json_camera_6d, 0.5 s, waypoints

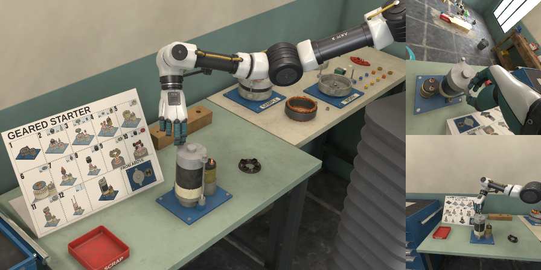R -69 8 1604, -5 83 55, 15 55 -82, 15, tips 15 32 124, 23 62 125, 6 62 125, -10 40 66, -21 39 60. Base. Camera 1107, 5 -83 -56
{"arm": {"position": [-0.069, 0.008, 1.604], "rotation": [0.988, -0.039, 0.153, 0.148, 0.554, -0.819], "gripper": 0.015, "thumb": [0.015, 0.032, 0.124], "index": [0.023, 0.062, 0.125], "middle": [0.006, 0.062, 0.125], "ring": [-0.010, 0.040, 0.066], "little": [-0.021, 0.039, 0.060]}, "base": [0.000, 0.000, 0.000]}

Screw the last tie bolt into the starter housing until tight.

{"arm": {"position": [-0.069, 0.008, 1.606], "rotation": [0.984, -0.051, 0.170, 0.169, 0.556, -0.814], "gripper": 0.014, "thumb": [0.016, 0.033, 0.124], "index": [0.023, 0.062, 0.125], "middle": [0.006, 0.062, 0.125], "ring": [-0.010, 0.041, 0.064], "little": [-0.021, 0.039, 0.060]}, "base": [0.000, 0.000, 0.000]}
